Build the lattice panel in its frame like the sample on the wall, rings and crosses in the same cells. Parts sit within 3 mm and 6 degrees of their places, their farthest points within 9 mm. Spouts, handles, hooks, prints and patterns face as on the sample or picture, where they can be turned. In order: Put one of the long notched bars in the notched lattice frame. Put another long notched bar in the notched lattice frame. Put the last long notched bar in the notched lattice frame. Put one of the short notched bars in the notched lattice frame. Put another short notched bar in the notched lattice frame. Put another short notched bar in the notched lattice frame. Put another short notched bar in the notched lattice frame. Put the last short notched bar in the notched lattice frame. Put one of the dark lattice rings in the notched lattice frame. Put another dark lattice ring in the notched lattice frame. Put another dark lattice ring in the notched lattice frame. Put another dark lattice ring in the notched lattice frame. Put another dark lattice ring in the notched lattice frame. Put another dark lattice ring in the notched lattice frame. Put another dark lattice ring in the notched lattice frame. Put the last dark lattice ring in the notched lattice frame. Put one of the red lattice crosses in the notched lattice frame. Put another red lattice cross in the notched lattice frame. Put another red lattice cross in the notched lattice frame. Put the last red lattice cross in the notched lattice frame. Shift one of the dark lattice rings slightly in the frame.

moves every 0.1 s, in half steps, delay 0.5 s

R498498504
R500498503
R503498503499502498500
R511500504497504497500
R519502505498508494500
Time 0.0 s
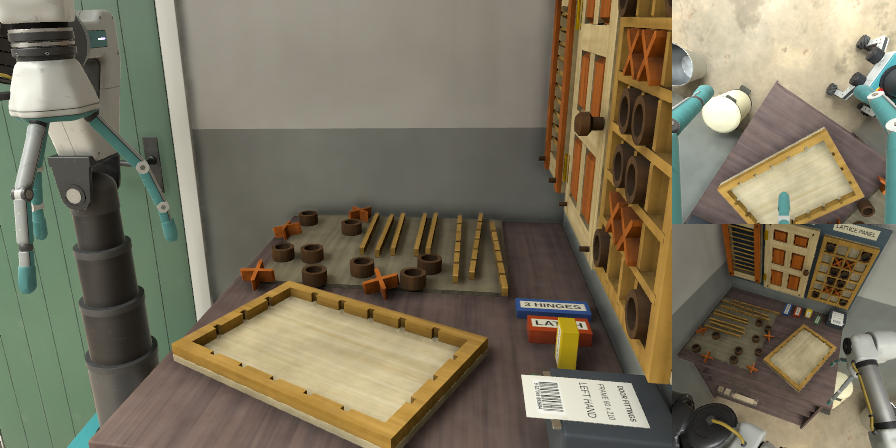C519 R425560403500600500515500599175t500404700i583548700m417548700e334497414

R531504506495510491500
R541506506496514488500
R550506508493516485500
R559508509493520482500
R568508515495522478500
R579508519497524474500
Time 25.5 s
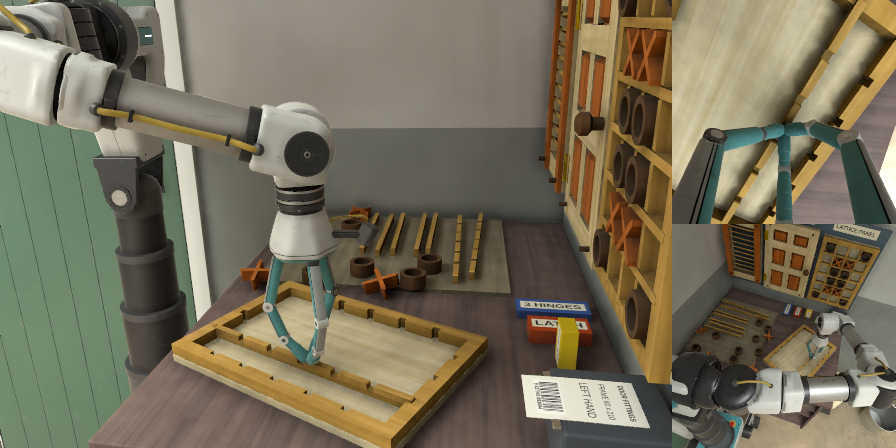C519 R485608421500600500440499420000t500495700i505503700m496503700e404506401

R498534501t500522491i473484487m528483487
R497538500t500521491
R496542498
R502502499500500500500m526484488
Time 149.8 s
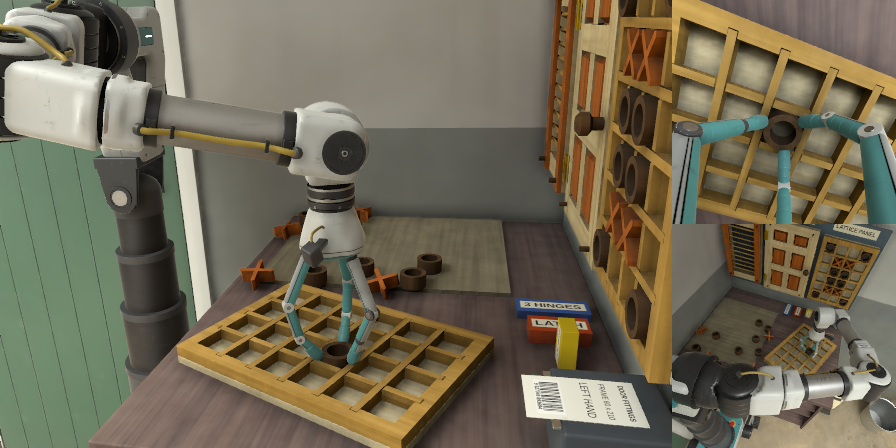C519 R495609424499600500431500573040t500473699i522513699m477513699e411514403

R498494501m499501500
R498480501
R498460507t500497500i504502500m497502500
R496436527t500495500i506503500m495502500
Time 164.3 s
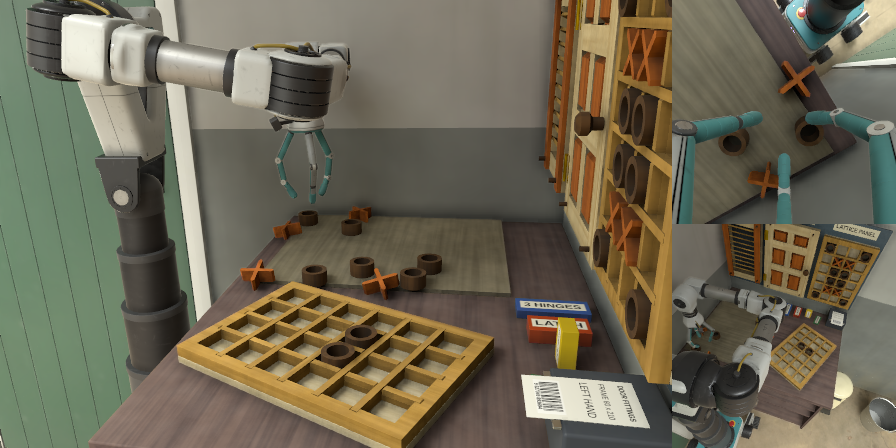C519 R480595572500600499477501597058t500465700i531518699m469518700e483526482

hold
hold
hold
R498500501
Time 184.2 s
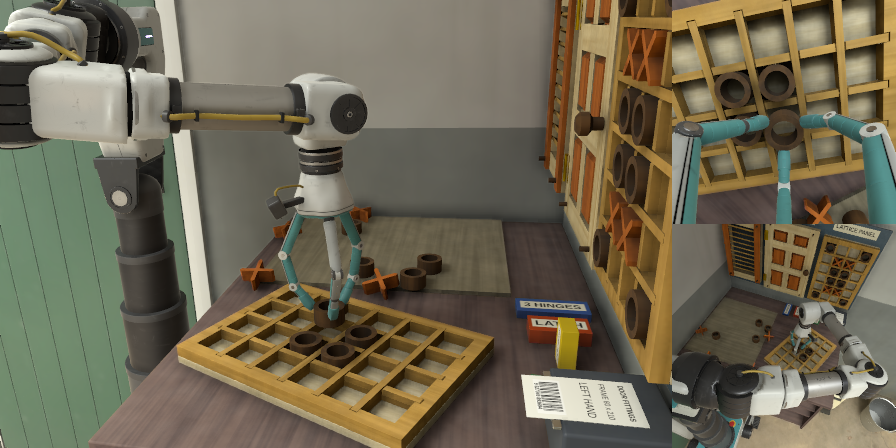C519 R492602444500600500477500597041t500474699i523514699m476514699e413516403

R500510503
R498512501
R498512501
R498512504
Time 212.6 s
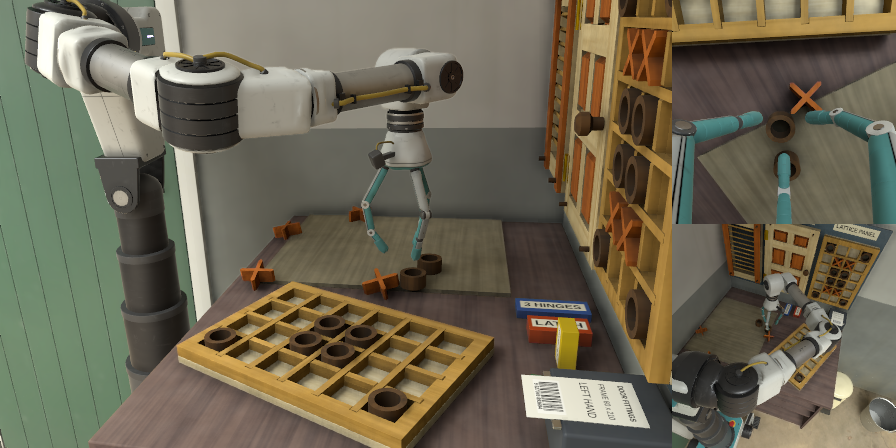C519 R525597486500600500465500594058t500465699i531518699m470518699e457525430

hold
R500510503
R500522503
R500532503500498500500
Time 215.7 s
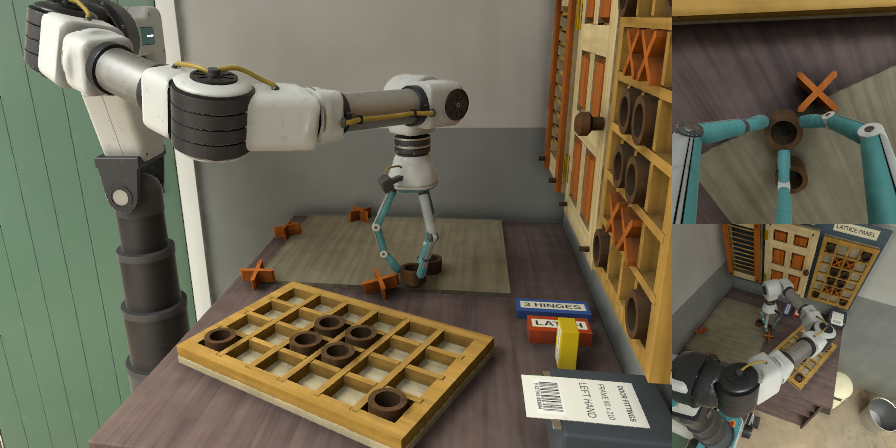C519 R529606488500600500464500593040t500473699i522513699m477513699e459529433

R510482384
R510492382500498500500
R510496382
R510500382499496498500
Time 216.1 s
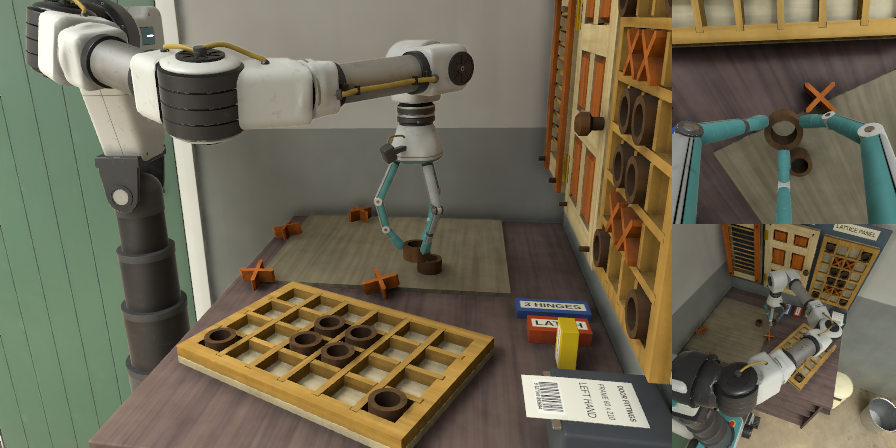C519 R529593481500600500463500593040t500473699i523513699m477513699e457523430

R510506382
R510516387
R508534404500498500500
R505550427
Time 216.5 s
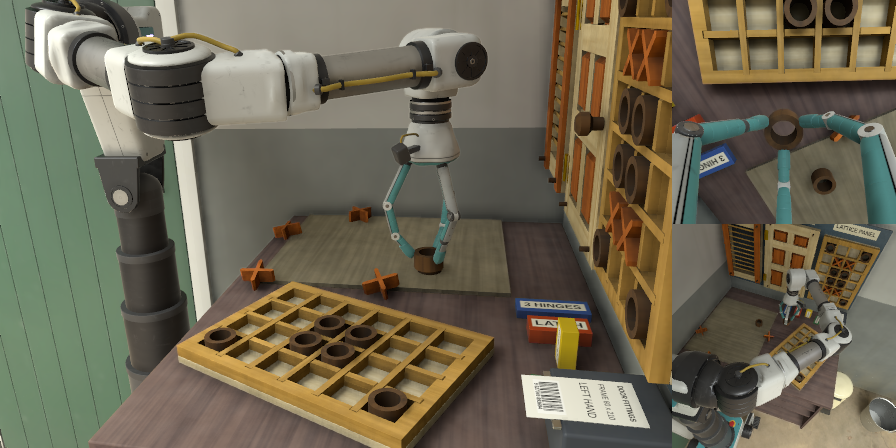C519 R532590460500600501462499593040t500473699i522513699m477513699e451520423

R503552456
R502544480
R499526496
hold
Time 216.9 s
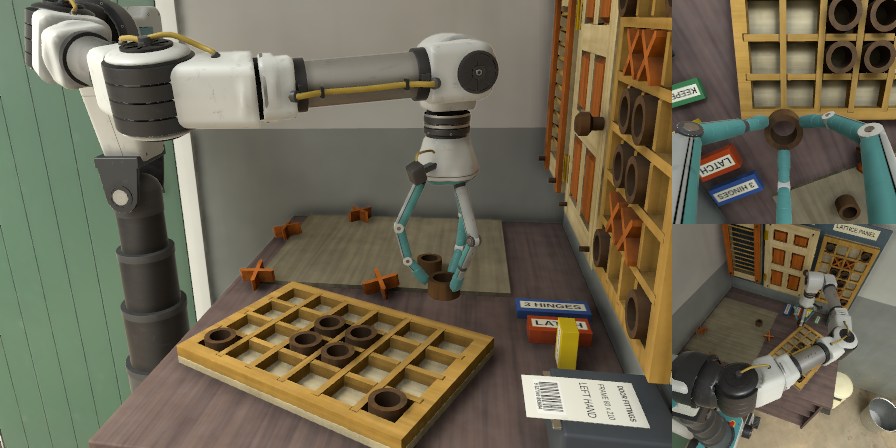C519 R534592438500600501461499592040t500473699i522513699m477513699e446519419

hold
hold
hold
hold
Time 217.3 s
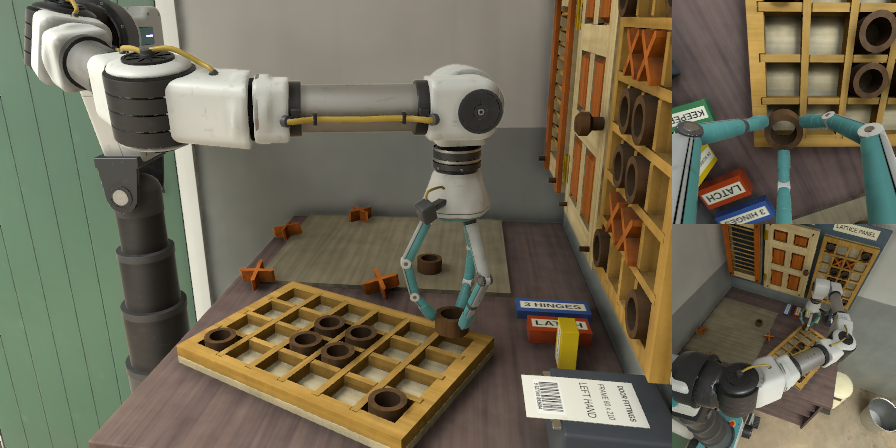C519 R534600430500600502460498592040t500473699i522513699m477513699e446522420

R498496504
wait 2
R498498504
R498502504
R499506506498500501500
R498508504
R498510504
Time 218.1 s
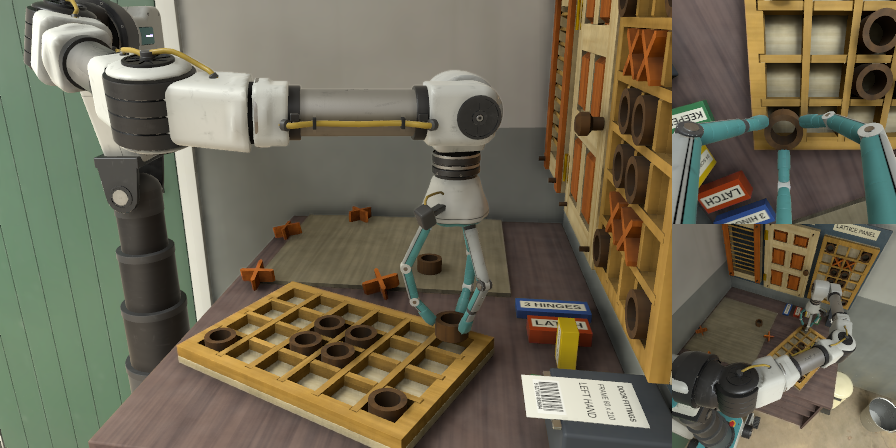C519 R534602430500600501460499592040t500473699i522513699m477513699e445523420

R497510503
R497510503
R498510504
R498512504
R498512504
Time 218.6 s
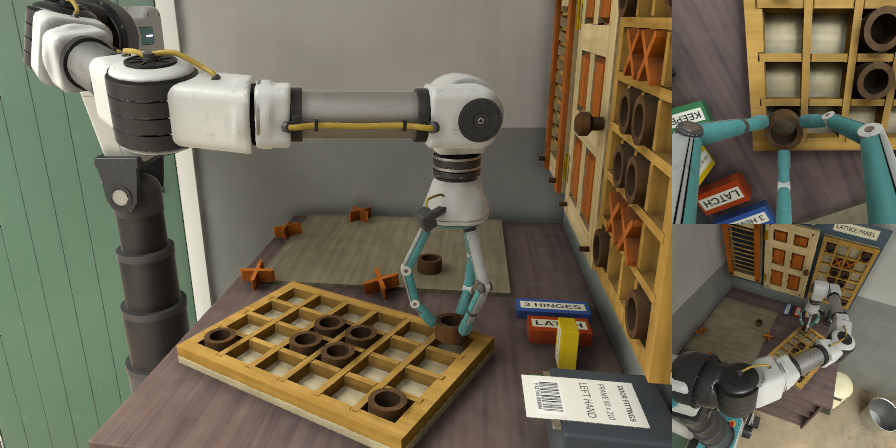C519 R535603430499600501460499592040t500473699i522513699m477513699e446523420

R497510503
R497510503
R497510503
R498510501
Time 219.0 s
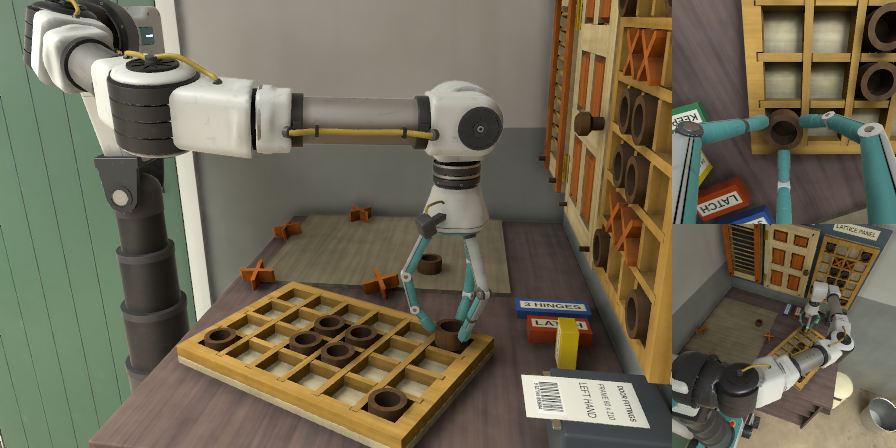C519 R535605430499600500460499592040t500473699i522513699m477513699e446524420

R498510501
R498512501
R498498501
hold
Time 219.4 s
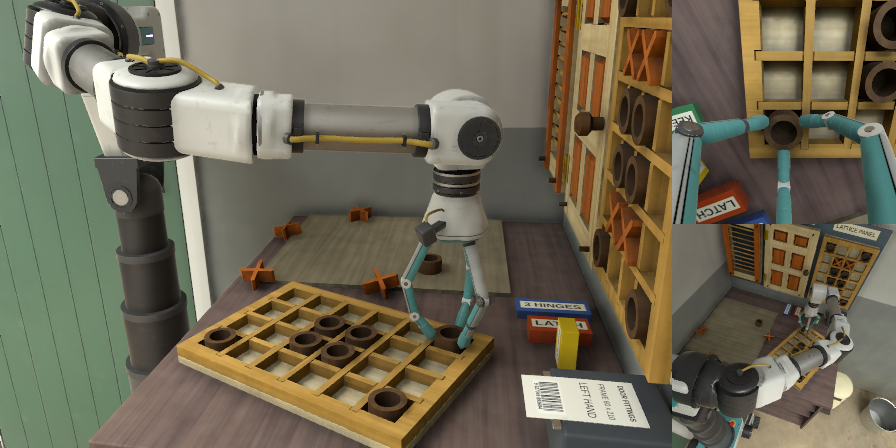C519 R534608431499600500460499592040t500473699i523513699m477513699e446525421

hold
hold
hold
hold
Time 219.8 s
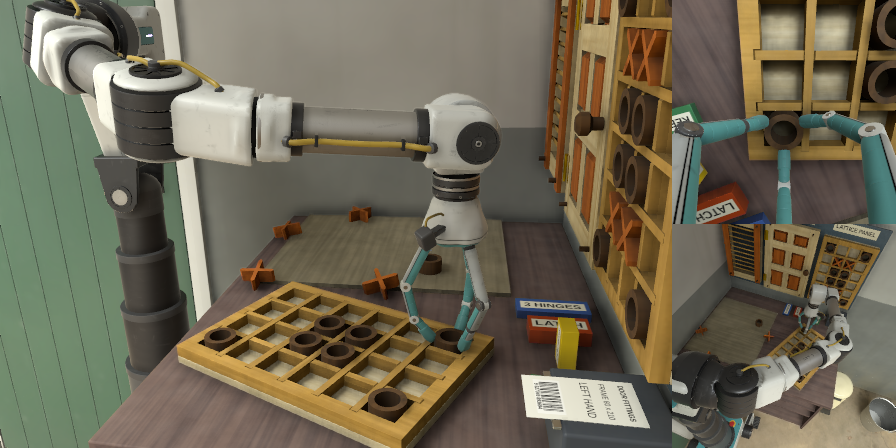C519 R534609431499600501460499592040t500473699i523513699m478513699e446526421

Rt500507498i489493497m510493497
R497498503t500503499i495497499m504497499
Rt500499500i501500500m499500500
Ri501501500m499501500
Rt500499500i502501500m499501500
Rt500498500i502501500m498502500
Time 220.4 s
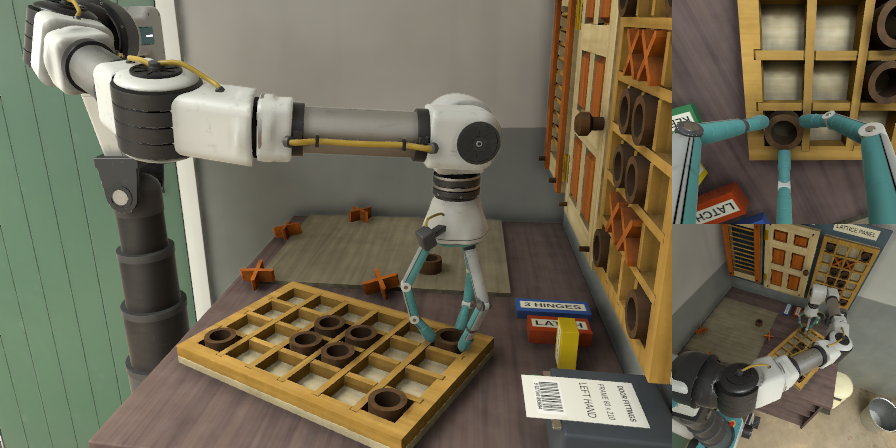C519 R535609431499600501460499592040t500473699i523513699m478513699e446526421

Ri502501500
Rt500498500i502502500m498502500
Rt500498500m498501500
R497484503
R498468504t500497500i502502500m497502500
R499442518t500496501i504502501m495502501
R500426538
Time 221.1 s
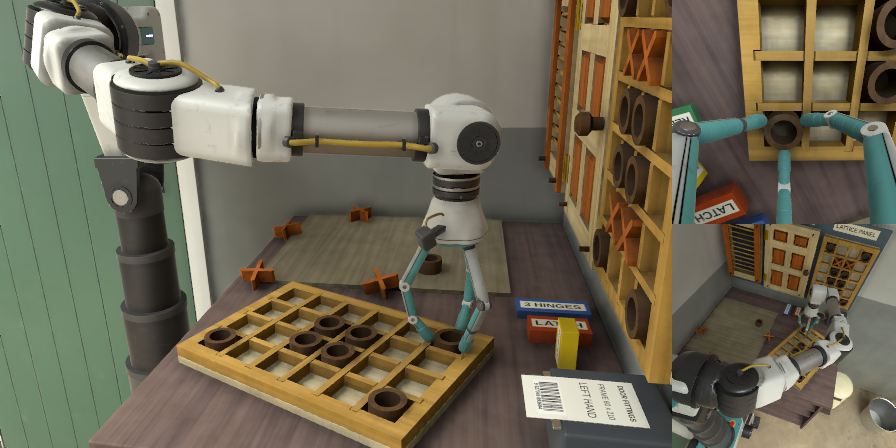C519 R534609431499600501460499592045t500471699i525514699m476515699e446526421

R502430573
R503448603500502500500t500499500
R505470624
R504486630500502500500
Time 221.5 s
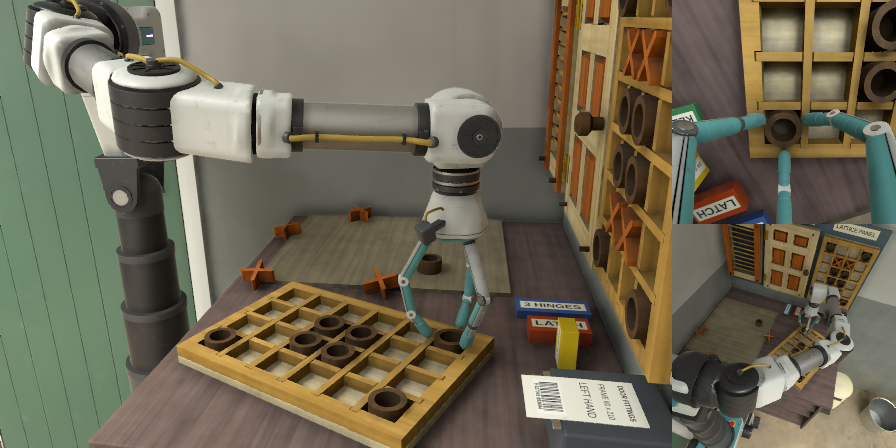C519 R534606431499600500460499592051t500468699i527516699m473516699e446525421

R504494633500502500500
R504496633
R504498633500502500500
R504498633499502498500
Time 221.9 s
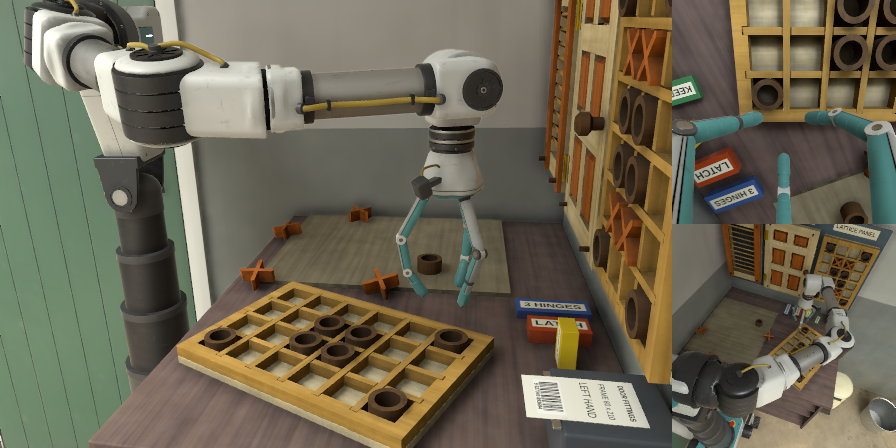C519 R535595444500600500461500592057t500465700i530517700m470517700e448521421

R504498633
R504500633500502500500
R503506626500502500500
R503516613500502500500
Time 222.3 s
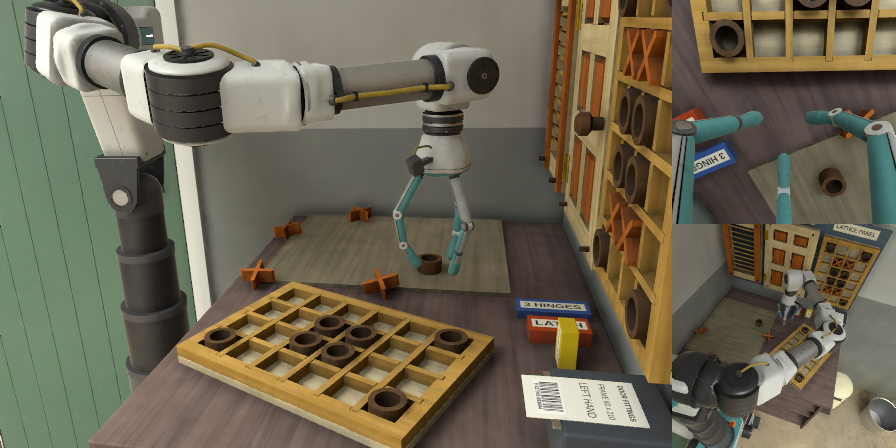C519 R536594467500600500462500592058t500464699i530517700m469517700e455522428

R501526584
R498532552
R499524524
R498512510
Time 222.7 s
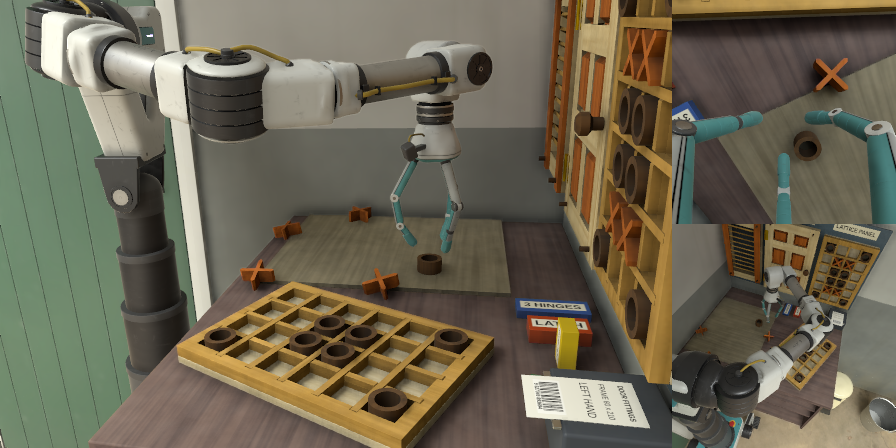C519 R538595490500600500463500593058t500464699i530517700m469517700e464524438

R498502504
hold
hold
R498510501
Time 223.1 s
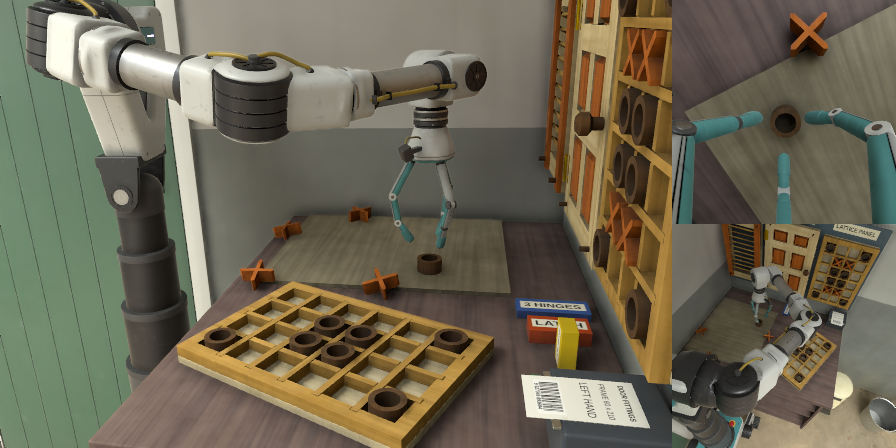C519 R538600504500600499464501593058t500464699i530517700m469517700e470526447

R498522501502502499500
R498532501
R498534501
R498532501
R497526503
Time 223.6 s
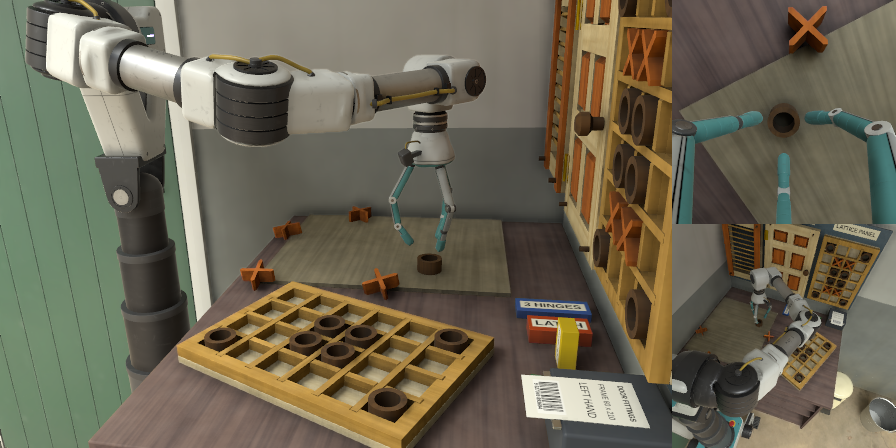C519 R538601505500600500463500593058t500464699i530517700m469517700e470527448

R500514503
hold
hold
Rt500503500i497498500m503499500
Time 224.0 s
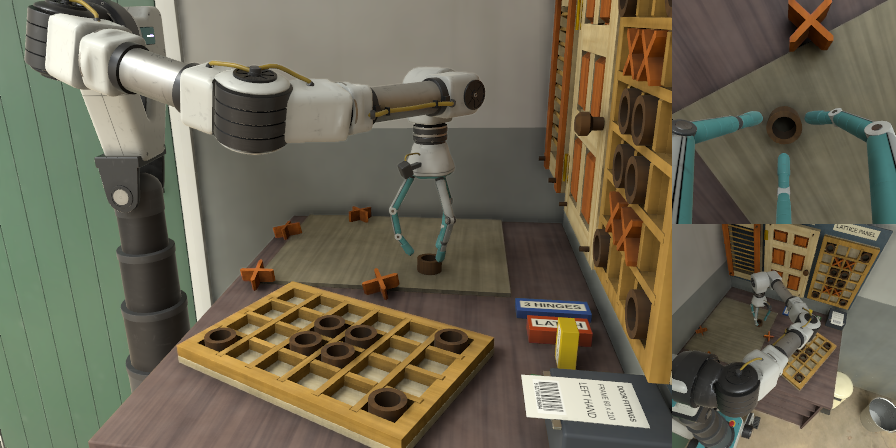C519 R538607505500600500464500593058t500464699i530517700m469517700e469530448

Rt500508500i492496500m507496500
Rt500501500i498499500m502499500
Rt500506499i492496498m507496498
Rt500502500i498499500m502499500
Rt500505500i496498500m504498500
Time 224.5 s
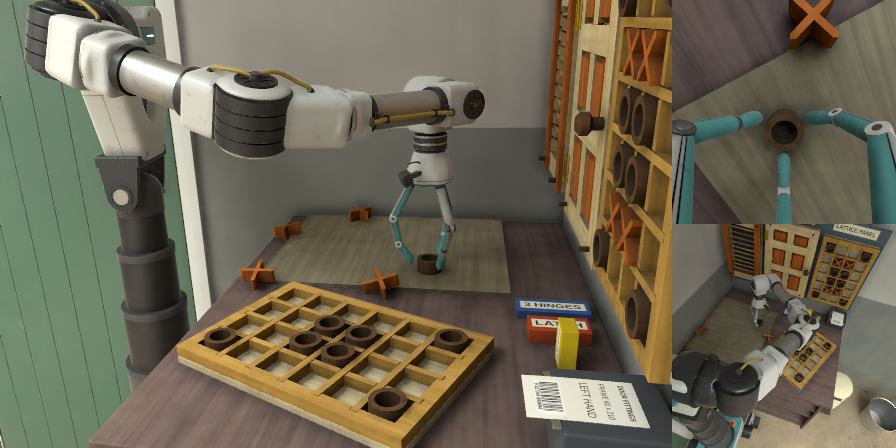C519 R538609505501600500464500593057t500465699i530517700m470517700e469532448

Rt500501500i498499500m501499500
Rt500505499i493495498m507496498
Rt500509497i487492496m512493496
Rt500510497i486492496m513492496
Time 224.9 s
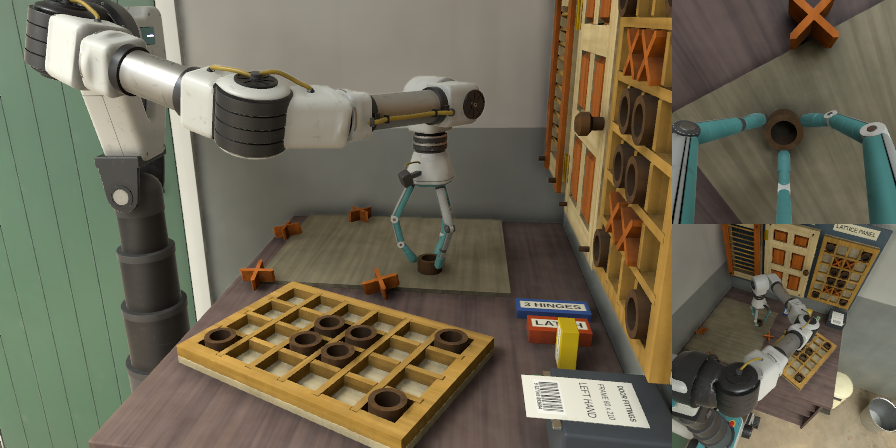C519 R538609505501600500464500593044t500471699i523514699m476514699e469532448

R497494503
R497480503
R497460503
R490432498
R478412492
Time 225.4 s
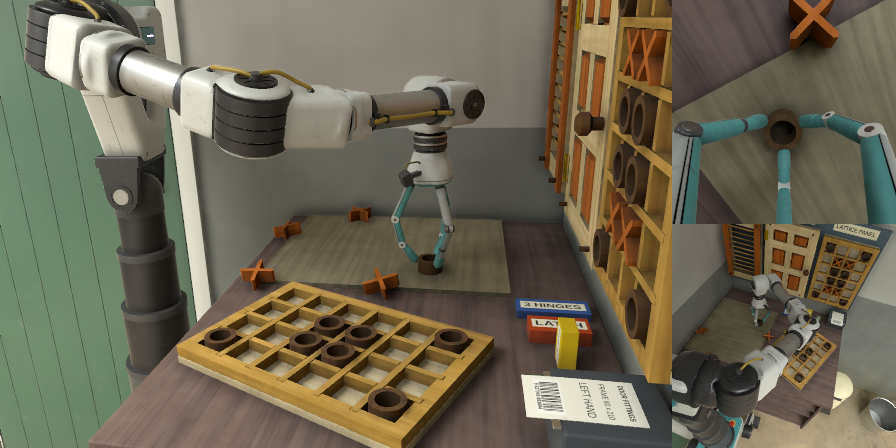C519 R538609505501600500464500593041t500472699i523513699m477514699e469532448

R450412476
R421424459500498500500
R395452446
R384474439500498503500
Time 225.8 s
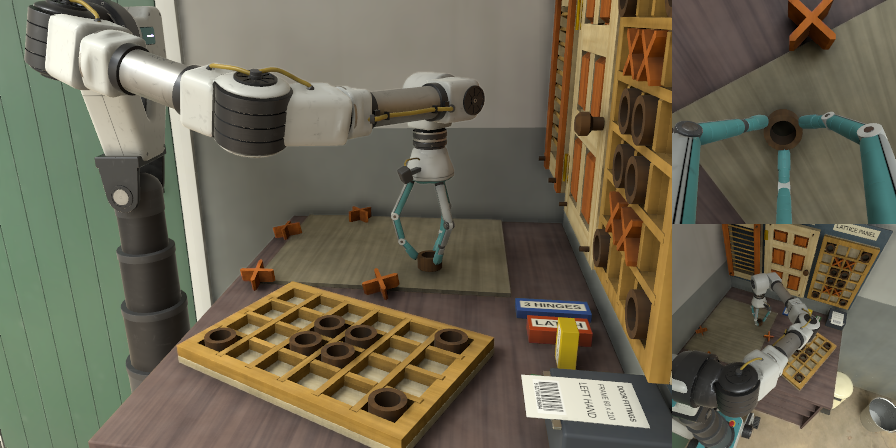C519 R538607505501600500464500593040t500473699i522513699m477513699e469530448

R382490439500498503500
R382496439500496503500
R380498440e401490418
R380498440e397484423
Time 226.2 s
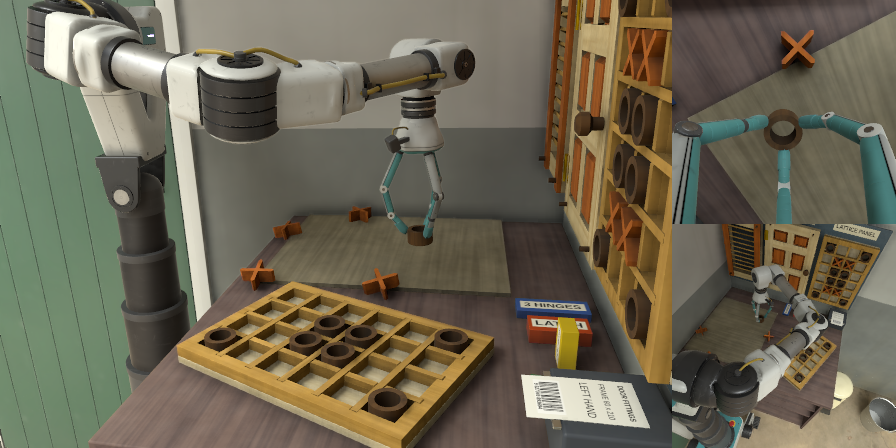C519 R531593501501600500464500593040t500473699i522513699m477513699e465525440

R380504440500498503500
R384512442
R396530447501498502500
R415548458501498502500
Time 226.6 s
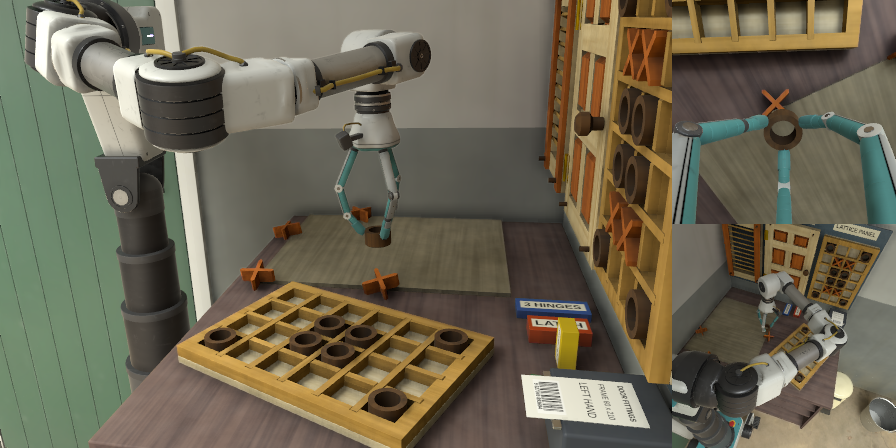C519 R511589489501600500463500593040t500473699i522513699m477513699e450524424

R446556474
R473550488
R492530499
R497512503t500508498m513494496
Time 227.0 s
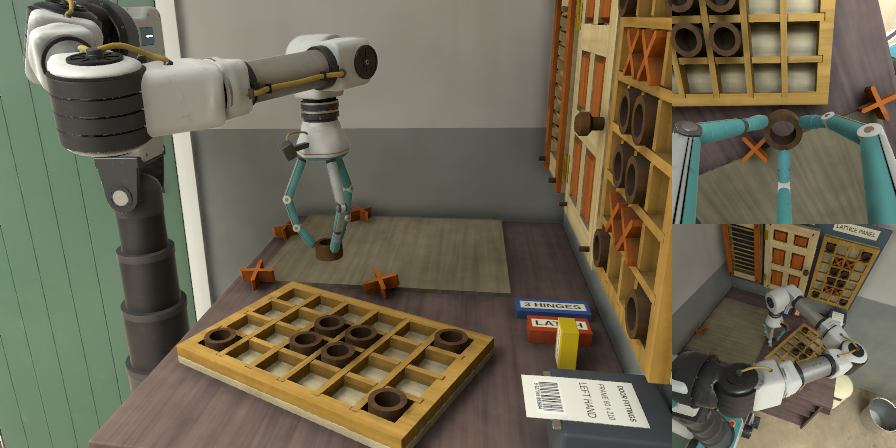C519 R489591478501600500461500592040t500473699i522513699m477513699e431521411

hold
hold
hold
R498502504498500501500
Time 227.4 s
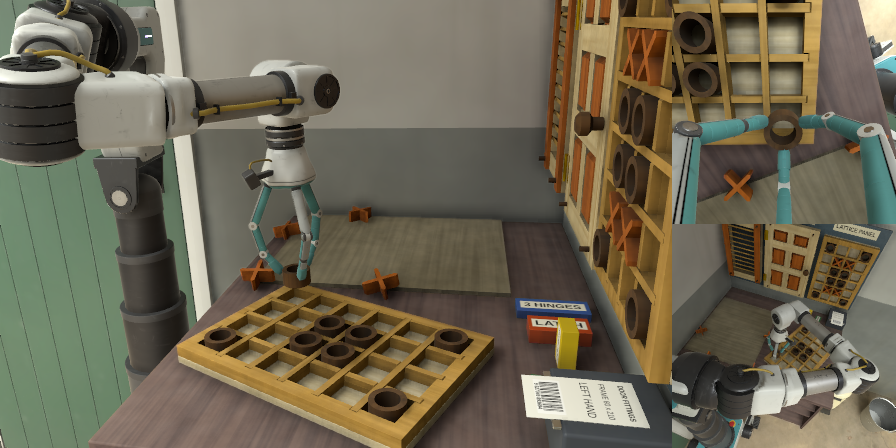C519 R478599472500600501461499592040t500473699i522513699m477513699e419522406

R496506508
R496510508498500501500
R497510505
R498510501
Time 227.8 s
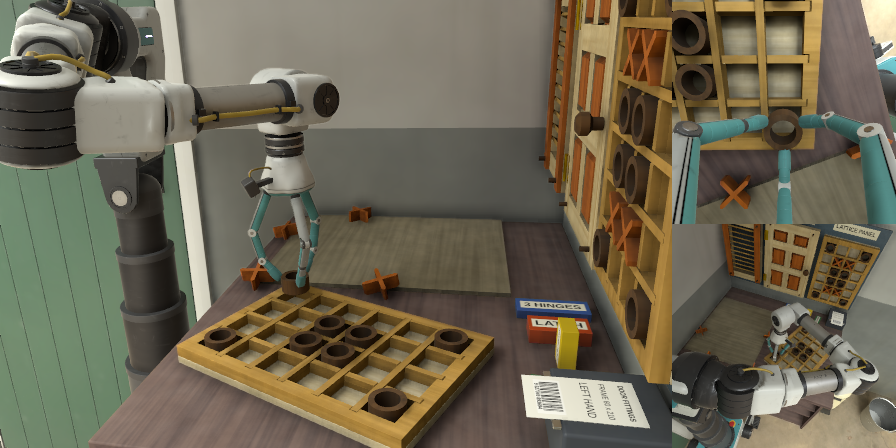C519 R477601472500600501461499592040t500473699i522513699m478514698e418523406

R498510501i486493495m512493497
R498512501
R500512503
R498512501
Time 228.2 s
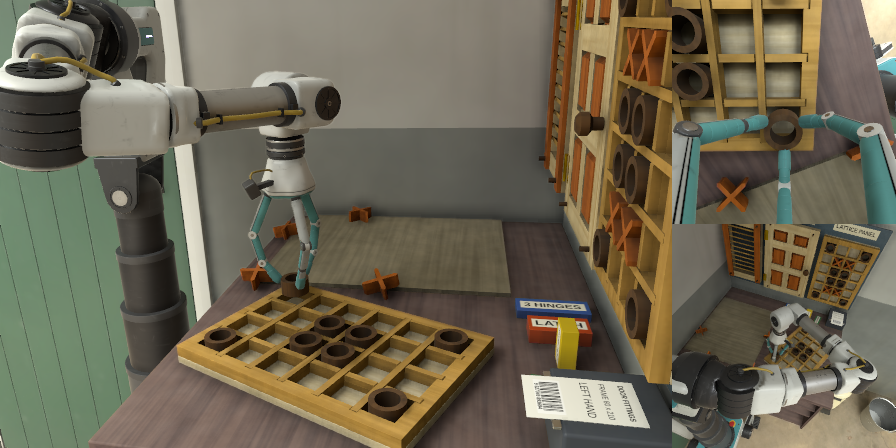C519 R477603473499600500460499592040t500473699i522513699m478514698e419523406

R497510503
R497512503
R497512503
R500512503
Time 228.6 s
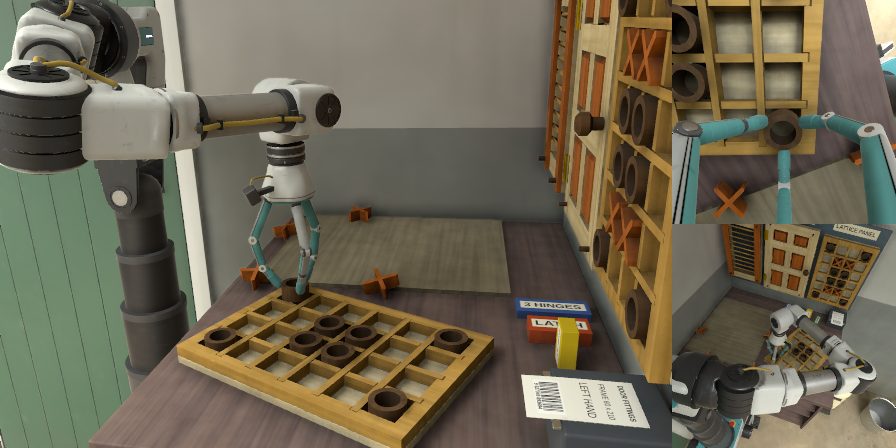C519 R477605473499600500461499592040t500473699i521513699m477513699e419524406

R500510503
R500510503
R498498501
hold
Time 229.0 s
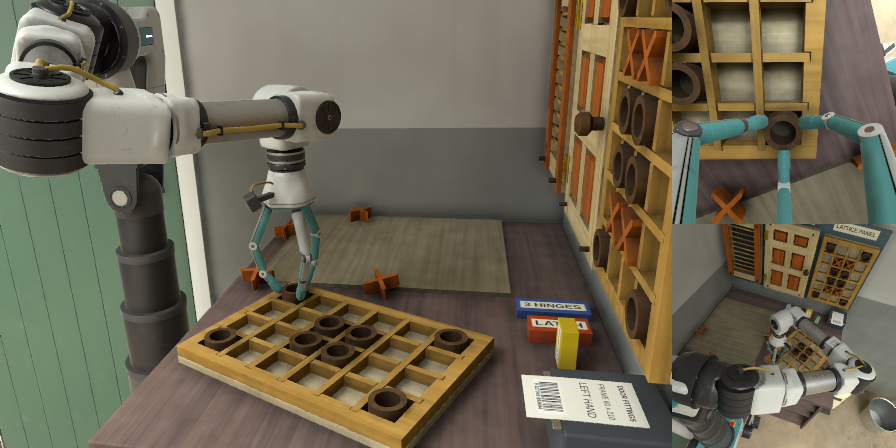C519 R477607473499600500461499592040t500473699i521513699m477513699e419525407

hold
hold
hold
hold
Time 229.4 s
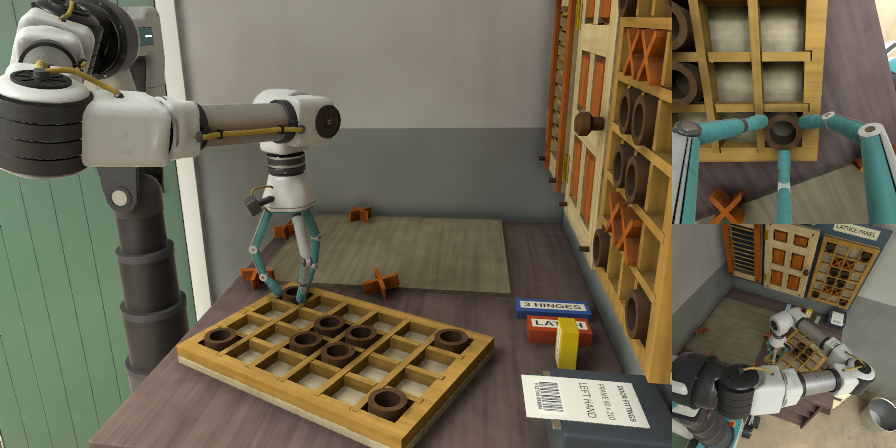C519 R477609473500600500461499592040t500472698i522513698m477513698e419526407

Rt500505499i492496498m508496498
Rt500501500i499499500m501499500
Rt500499500i501500500m499500500
R498498504t500498500i501501500m498501500
Rt500498500i501501500m498501500
hold
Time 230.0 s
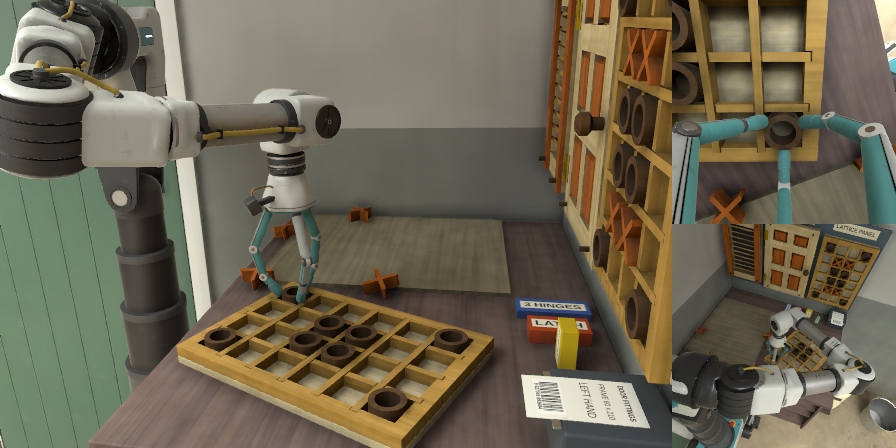C519 R477609472499600501460499592040t500473698i522513698m477513699e419525407

R500492503
R500476503m499501500
R497454512t500503501i498498501m502499501
R492432532499498498500i497498501
R488426561499496496500t500504501m503498501
R484442595498494494500t500505500i498499500m504498500
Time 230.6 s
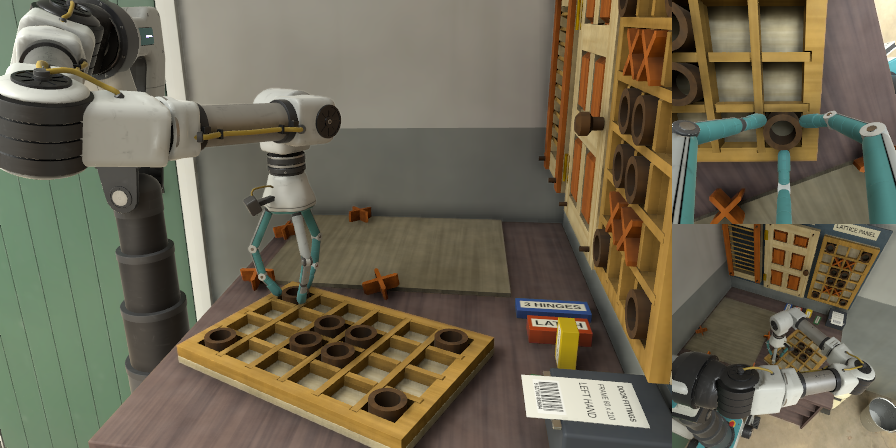C519 R477609473499600500461499592045t500470699i524514699m475514699e419526407

R479464622498494494500t500505499i494497499m506497499
R478482636499492493500t500501500i499500500m501499500e598524555
R478492638498492491500t500501500m500499500e605526567
R475498638498490488500t500500501m499500500
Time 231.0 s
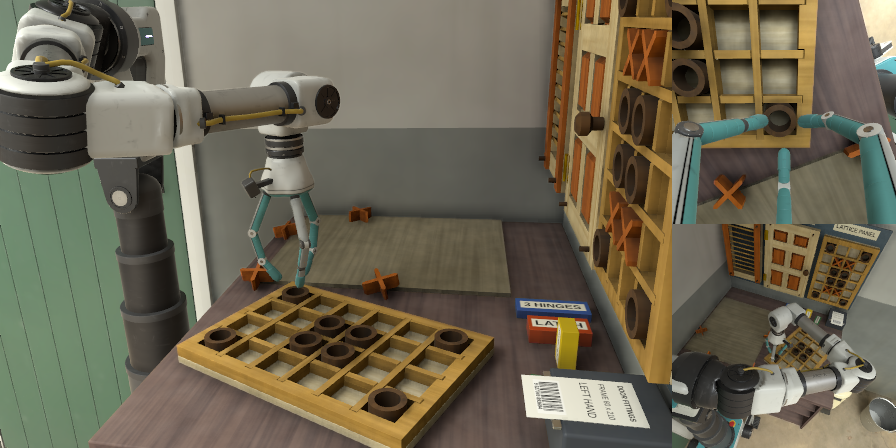C519 R477601475500600500460500592041t500472700i522512700m476514699e420524407

R474498637497490490500
R475498638498490488500
R475498638497490490500
R475500638497490490500e595524631
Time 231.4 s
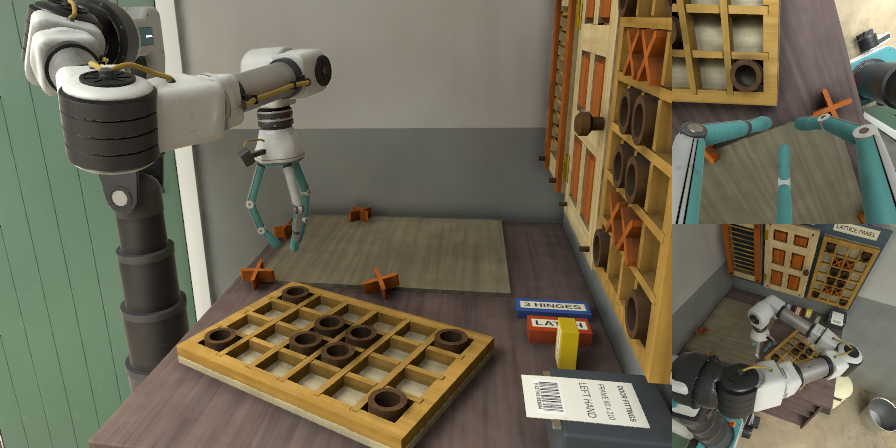C519 R474594496504600499456503590032t500476699i518511699m480511699e435527414

R476498637498490491500e584516640
R476500637498490491500e578490642
R478506633498492491500e565484642
R481516623498494491500e548492633
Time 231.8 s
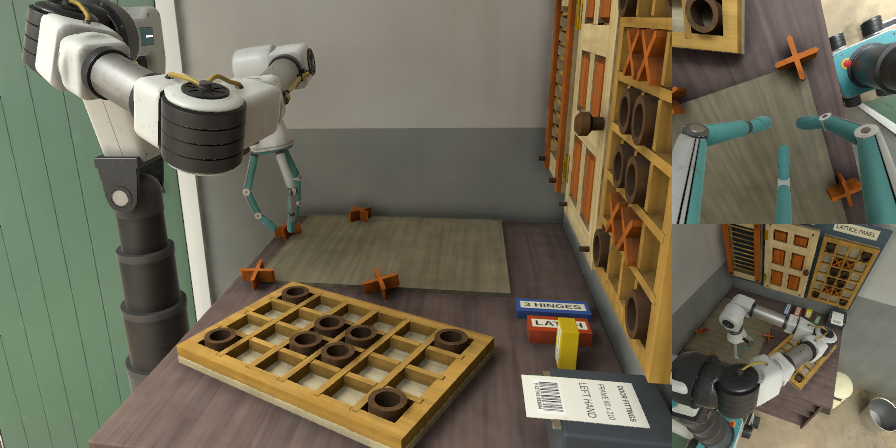C519 R471594517510599498452507587033t500477700i520512700m480511699e456532432

R487528602499496493500
R495536568
R499536534502498499500
R499524511502498499500
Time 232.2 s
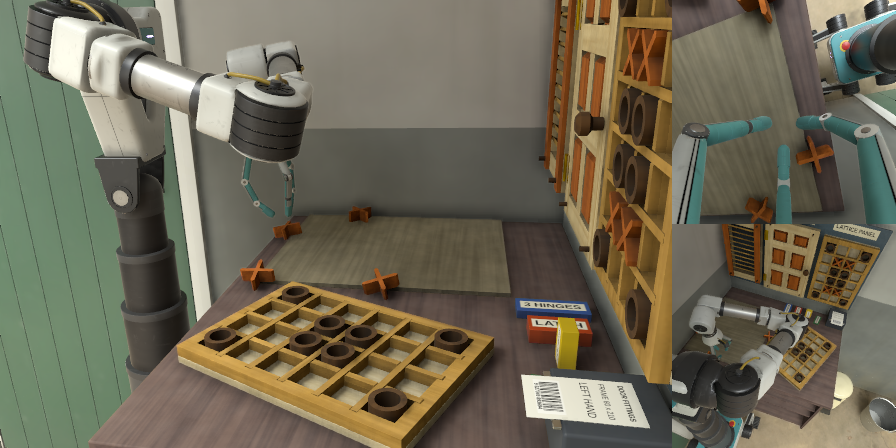C519 R467595542516599497447511584033t500477700i520512700m480511699e473535458

R500510503
hold
hold
hold
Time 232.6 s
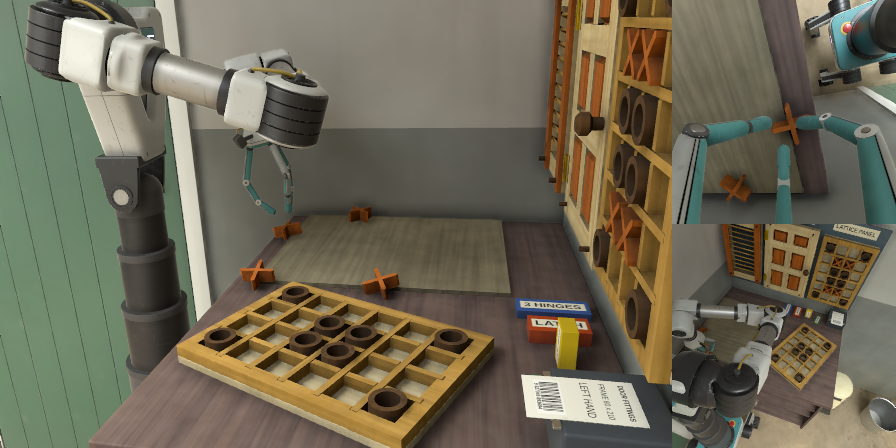C519 R466599561521598496445515582033t500477700i520512700m480511699e480536480

hold
hold
R500500503
hold
hold
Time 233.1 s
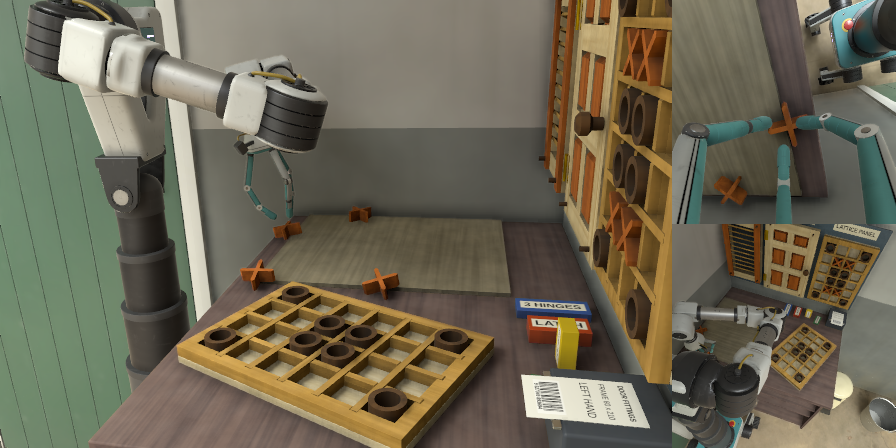C519 R466602562521598497445515582033t500477700i520512700m480511699e479537480

hold
R500510503498500501500
R503522503
R504530502
R506532501498500501500
R506530501
R504526502t500504500i498498500m502499501
R501516504t500505500i496497500m504498501
